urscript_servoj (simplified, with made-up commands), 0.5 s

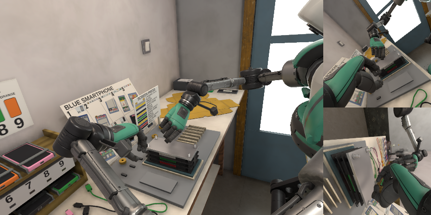R joints 73 40 -73 109 75 -44 -55, 506 36 116, 61 19 -77, -29 96 2, 2, tips 18 34 106, 18 58 109, 6 44 66, -10 42 59, -21 41 54. L joints 54 47 -28 84 111 -90 -64, 505 201 166, 0 -35 -94, 1 94 -35, 17, tips 15 -31 125, 23 -63 125, 6 -63 125, -10 -41 66, -21 -39 59. Torso joints 258. Base. Camera 198 558 494, 47 -79 -38, -87 -48 -9
right: servoj([1.2790, 0.6902, -1.2755, 1.9033, 1.3072, -0.7752, -0.9548])
right: rq_move(250)
right: set_thumb([0.018, 0.034, 0.106])
right: set_index([0.018, 0.058, 0.109])
right: set_middle([0.006, 0.044, 0.066])
right: set_ring([-0.010, 0.042, 0.059])
right: set_little([-0.021, 0.041, 0.054])
left: servoj([0.9423, 0.8126, -0.4861, 1.4671, 1.9443, -1.5720, -1.1185])
left: rq_move(210)
left: set_thumb([0.015, -0.031, 0.125])
left: set_index([0.023, -0.063, 0.125])
left: set_middle([0.006, -0.063, 0.125])
left: set_ring([-0.010, -0.041, 0.066])
left: set_little([-0.021, -0.039, 0.059])
set_torso([0.258])
set_base([0.000, 0.000, 0.0000])

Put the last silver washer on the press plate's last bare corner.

right: servoj([1.2347, 0.6574, -1.3005, 1.8583, 1.2087, -0.7251, -0.9113])
right: rq_move(254)
right: set_thumb([0.017, 0.037, 0.105])
right: set_index([0.018, 0.055, 0.107])
right: set_middle([0.006, 0.044, 0.065])
right: set_ring([-0.010, 0.042, 0.057])
right: set_little([-0.021, 0.042, 0.052])
left: servoj([0.9417, 0.8123, -0.4856, 1.4655, 1.9452, -1.5723, -1.1199])
left: set_middle([0.006, -0.062, 0.125])
left: set_ring([-0.010, -0.040, 0.065])
left: set_little([-0.022, -0.040, 0.059])
set_base([0.000, 0.000, 0.0006])
